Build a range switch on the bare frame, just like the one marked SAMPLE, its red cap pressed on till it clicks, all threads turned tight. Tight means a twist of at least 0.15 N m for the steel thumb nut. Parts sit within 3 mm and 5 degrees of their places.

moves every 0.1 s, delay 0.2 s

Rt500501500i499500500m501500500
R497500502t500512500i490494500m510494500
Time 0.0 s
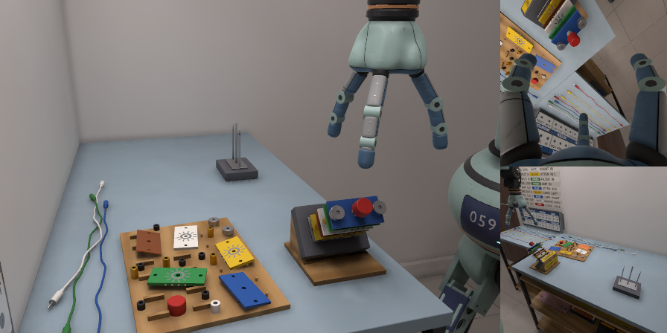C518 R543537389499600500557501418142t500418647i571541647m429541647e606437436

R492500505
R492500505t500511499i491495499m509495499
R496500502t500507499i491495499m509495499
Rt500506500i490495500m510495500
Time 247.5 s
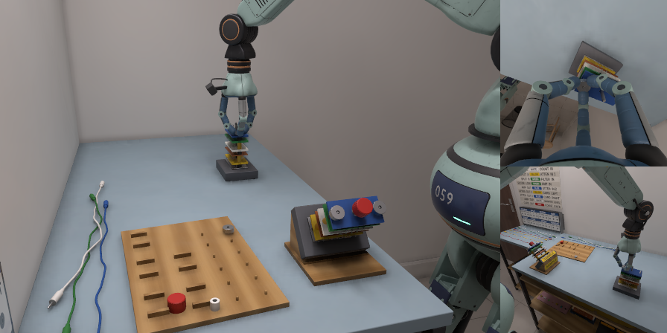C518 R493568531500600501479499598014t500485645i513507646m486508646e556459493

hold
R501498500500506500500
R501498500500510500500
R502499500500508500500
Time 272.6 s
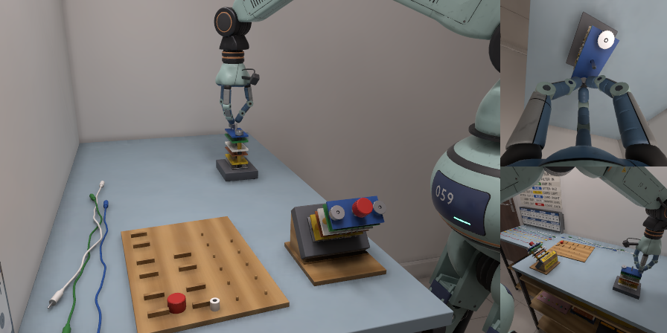C518 R488564548500600501404500472009t500488646i511506647m489506647e555468502

R500501500500446500500
R500500500500446500500
R500500500501446500500
R500500500501446500500
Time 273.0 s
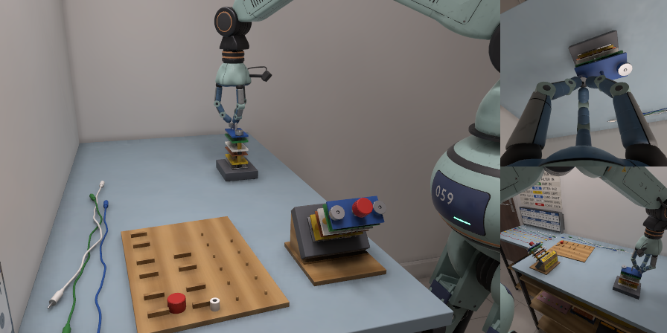C518 R488564548499600501457500410009t500488646i511506647m489506647e555468502

R500500500500445500500
R500502500500445500500
R500503500501449500500
R500502500501469500500
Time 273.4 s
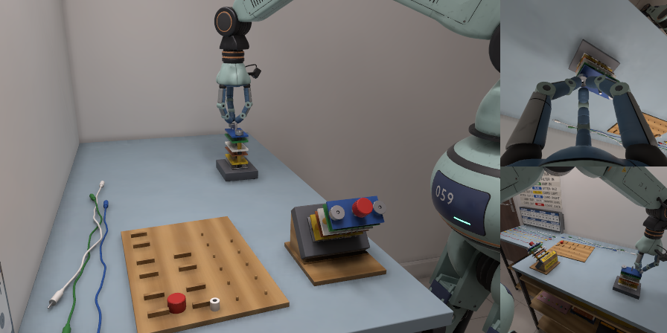C518 R488564548499600501537501407009t500488646i511506647m489506647e555468502

R500500500500490500500
hold
R500500500500500500500
hold
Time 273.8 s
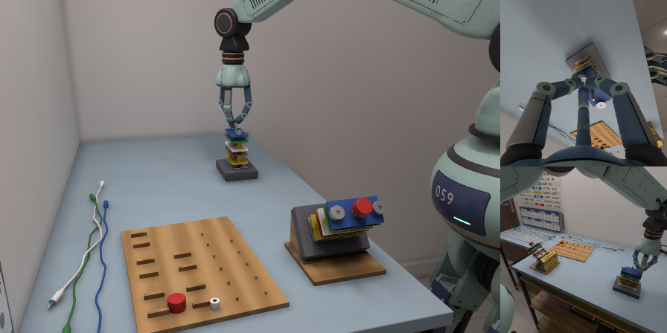C518 R488564548499600501569501428009t500488646i511506647m489506647e555469502

R500502500
R500503500500504500500
R500503500500523500500
R500503500499544500500
R500502500499553500500i499500500
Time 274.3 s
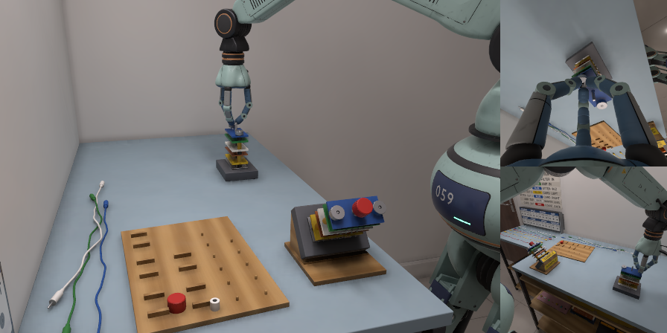C518 R488565548499600501558501418008t500488646i511506647m489506647e555469502

R501502500499555500500i499501500
R501502500500555500500t500499501m501499500
R501503500500556499500i499501500m501499500
R501503500499556499500
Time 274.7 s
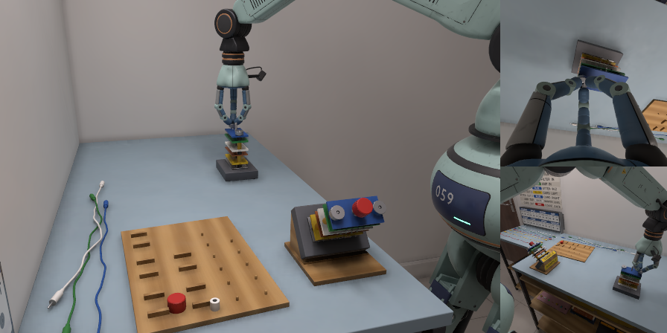C518 R488565548499600501481501402008t500489646i510506646m489507647e555468502

R501503500499555500500t500499501
R501503500499555500500
R501503500499556500500t500498501m501497499
R501503500499555500500
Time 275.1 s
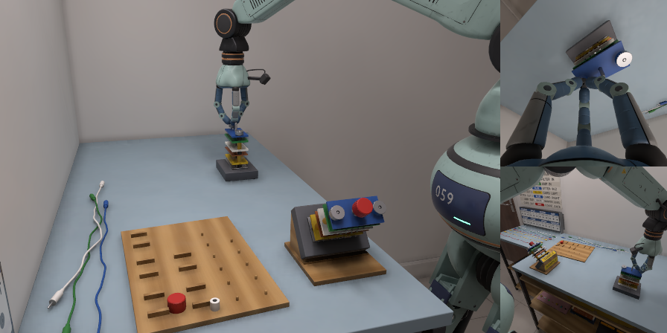C518 R488565548499600501420500440008t500489646i510506646m489508647e555469502

R502503500499556499500i501500500m501496499
R502503500499555499500m501495499
R502503500499556500500t500497501
R502503499500555500500m501494499
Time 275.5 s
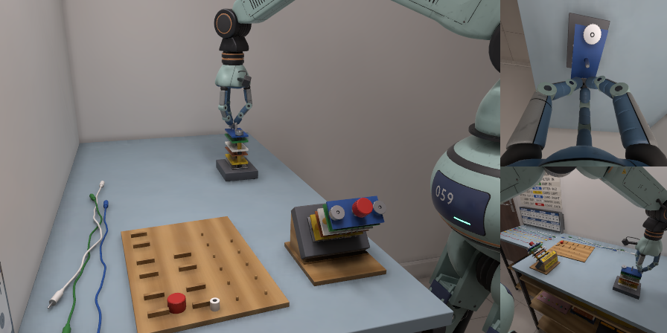C518 R488565548499600501402499519008t500489646i510506646m490509647e555469502

R502503499499556499500t500497502m500493499
R501503499499555500500t500498501m500493499
R501503499499555500500t500501500i499499500m500492499
R501503499499556500500i499499500
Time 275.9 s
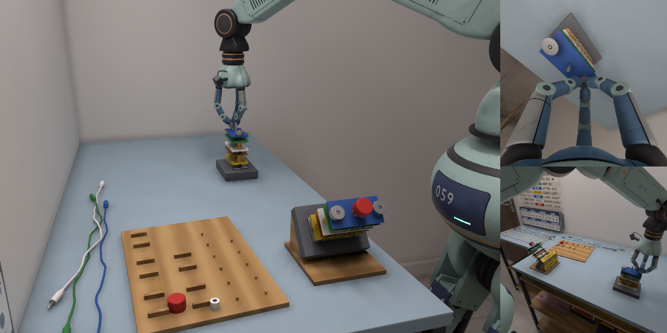C518 R488565548499600501447499585010t500486648i511507647m490508647e555469502

R501503499499555500500t500502499
R500503498499556500500m499494499
R500503498499556500500i498499500
R500503499499556500500t500501499
